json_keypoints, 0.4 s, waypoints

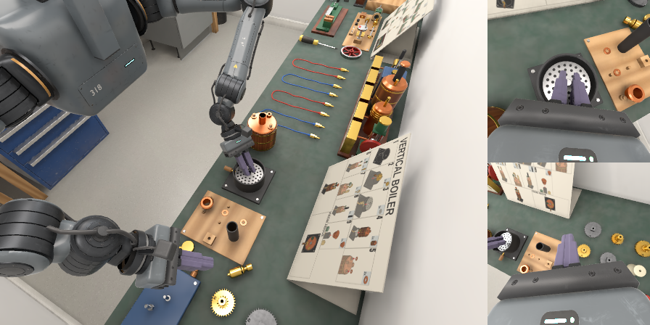R 567 -312 258, 61 35 -71, 50 -87 1, 0. L 494 33 64, 62 -35 -71, -49 -87 0, 13. Base. Camera 701 -378 779, -27 50 -82, 89 45 -2
{"right": {"points": [493.8, -353.8, 343.2, 562.5, -303.4, 258.1, 572.5, -320.7, 258.3]}, "left": {"points": [420.4, 74.5, 148.8, 486.3, 18.2, 64.2, 502.4, 46.8, 64.1]}, "base": [0.0, 0.0, 0.000]}

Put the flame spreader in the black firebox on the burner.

{"right": {"points": [493.8, -353.8, 343.2, 562.6, -303.3, 258.2, 572.6, -320.7, 258.4]}, "left": {"points": [419.8, 75.1, 148.4, 482.4, 13.0, 63.8, 505.0, 53.0, 63.6]}, "base": [-0.1, 0.0, 0.000]}
